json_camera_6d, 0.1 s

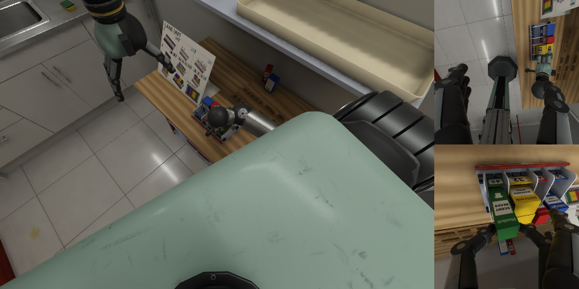R 37 -117 780, 14 -10 98, -77 -64 4, 31, tips 0 -26 145, 23 78 145, 0 22 146, -23 77 145. L -190 -172 422, 0 41 91, 86 -47 21, 126, tips 0 76 145, 23 -74 147, 0 -74 147, -23 -74 147. Base. Head -31 66. Camera 819, 0 -41 -91
{"right": {"position": [0.037, -0.117, 0.780], "rotation": [-0.628, 0.759, 0.170, -0.765, -0.642, 0.042], "gripper": 0.031, "thumb": [0.000, -0.026, 0.145], "index": [0.023, 0.078, 0.145], "middle": [0.000, 0.022, 0.146], "ring": [-0.023, 0.077, 0.145]}, "left": {"position": [-0.190, -0.172, 0.422], "rotation": [-0.517, -0.782, 0.348, 0.856, -0.472, 0.211], "gripper": 0.126, "thumb": [0.000, 0.076, 0.145], "index": [0.023, -0.074, 0.147], "middle": [0.000, -0.074, 0.147], "ring": [-0.023, -0.074, 0.147]}, "base": [0.000, 0.000, 0.000], "head": [-0.543, 1.151]}

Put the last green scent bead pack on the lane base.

{"right": {"position": [0.038, -0.108, 0.800], "rotation": [-0.628, 0.760, 0.167, -0.766, -0.642, 0.041], "gripper": 0.016, "thumb": [0.000, -0.006, 0.138], "index": [0.023, 0.079, 0.145], "middle": [0.000, -0.004, 0.135], "ring": [-0.023, 0.077, 0.145]}, "left": {"position": [-0.190, -0.172, 0.422], "rotation": [-0.517, -0.782, 0.349, 0.856, -0.471, 0.212], "gripper": 0.126, "thumb": [0.000, 0.076, 0.145], "index": [0.023, -0.074, 0.147], "middle": [0.000, -0.074, 0.147], "ring": [-0.023, -0.074, 0.147]}, "base": [0.000, 0.000, 0.000], "head": [-0.542, 1.150]}
